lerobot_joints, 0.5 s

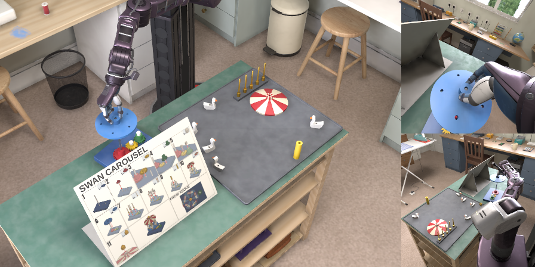R joints 71 115 -81 45 -96 51 -121, 68 -830 1011, 33 -15 -93, -42 -91 0, 12, tips 13 22 105, 13 56 105, 5 37 52, -8 36 47, -18 35 43. Torso joints 623. Base. Camera 771 -1786 2197, -26 62 -74, 92 39 0
{"j1.pos": 70.9, "j2.pos": 114.5, "j3.pos": -81.2, "j4.pos": 44.9, "j5.pos": -95.8, "j6.pos": 50.9, "j7.pos": -120.6, "grip.pos": 15, "thumb_x.pos": 12.8, "thumb_y.pos": 22.5, "thumb_z.pos": 104.6, "index_x.pos": 12.8, "index_y.pos": 56.5, "index_z.pos": 105.3, "middle_x.pos": 5.5, "middle_y.pos": 37.5, "middle_z.pos": 52.3, "ring_x.pos": -8.1, "ring_y.pos": 35.7, "ring_z.pos": 46.8, "little_x.pos": -18.4, "little_y.pos": 34.7, "little_z.pos": 42.5, "t1.pos": 622.5, "forward.pos": 0.0, "left.pos": 0.0, "turn_left.pos": 0.0}

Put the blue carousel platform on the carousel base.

{"j1.pos": 84.4, "j2.pos": 112.4, "j3.pos": -103.5, "j4.pos": 44.7, "j5.pos": -95.5, "j6.pos": 40.3, "j7.pos": -116.1, "grip.pos": 0, "thumb_x.pos": 13.8, "thumb_y.pos": 33.6, "thumb_z.pos": 101.9, "index_x.pos": 13.8, "index_y.pos": 45.7, "index_z.pos": 102.4, "middle_x.pos": 5.4, "middle_y.pos": 37.5, "middle_z.pos": 52.3, "ring_x.pos": -8.2, "ring_y.pos": 35.4, "ring_z.pos": 47.0, "little_x.pos": -18.2, "little_y.pos": 34.7, "little_z.pos": 42.4, "t1.pos": 624.0, "forward.pos": -0.1, "left.pos": 0.0, "turn_left.pos": 0.0}
